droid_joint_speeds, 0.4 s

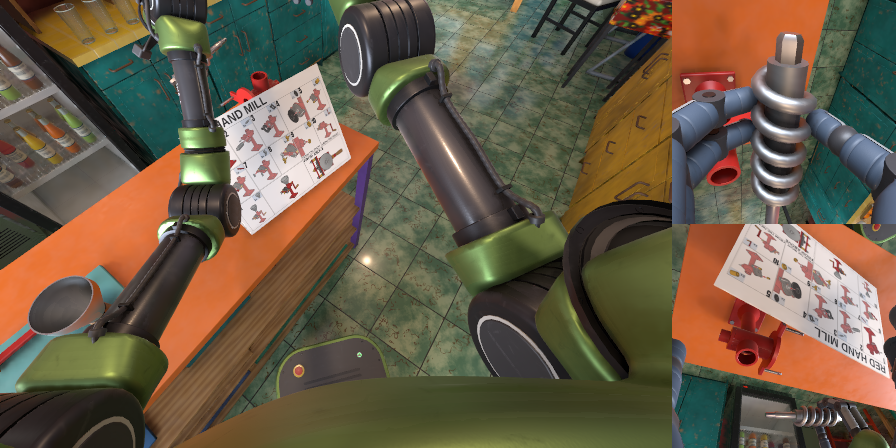R joints -9 94 39 -12 -101 -156, 773 -118 459, -10 11 -99, -94 32 13, 126, tips 0 -75 146, 12 74 147, -12 74 147. L joints -11 58 82 -40 -87 -141, 796 184 319, 39 12 -91, 66 65 37, 31, tips 0 23 144, 12 -25 146, -12 -25 146. Torso joints 544. Base. Camera 103 -15 673, 49 -12 -87, -23 -97 0

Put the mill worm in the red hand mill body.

[0.00, 0.00, 0.00, 0.00, 0.00, 0.00, 0.00, 0.000, 0.000, 0.000, 0.000, 0.000, 0.000, 0.000, 0.000, 0.000, 0.05, -0.36, 0.25, 0.09, -0.02, -0.04, 0.88, 0.000, 0.000, 0.000, 0.000, 0.000, 0.000, 0.000, 0.000, 0.000, 0.000, 0.000, 0.000, 0.000]
